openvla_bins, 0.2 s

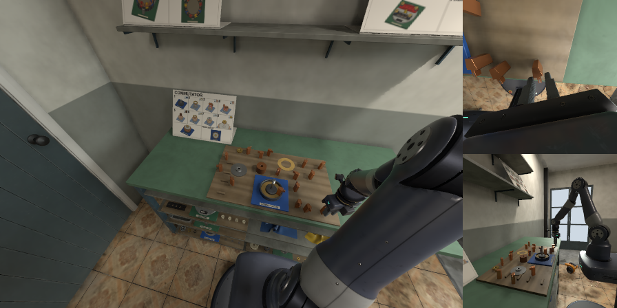R 408 244 643, 0 70 72, 99 -10 10, 22. Base. Camera 690, 0 -70 -72

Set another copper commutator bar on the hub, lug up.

128 128 129 128 128 128 1 128 128 128
